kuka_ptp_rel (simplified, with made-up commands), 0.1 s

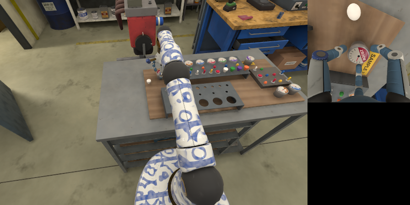R joints -3 66 -14 35 13 79 7, 712 -9 922, 3 1 -100, 98 -20 2, 66, tips 0 -41 147, 35 20 147, -35 21 147. Torso joints 526. Base. Camera 14 140 1542, 60 -9 -80, -14 -99 0

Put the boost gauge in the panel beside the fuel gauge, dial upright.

PTP_REL {A1 0.03, A2 0.08, A3 0.01, A4 -0.13, A5 0.01, A6 0.07, A7 0.00}
GRIP(65.8)
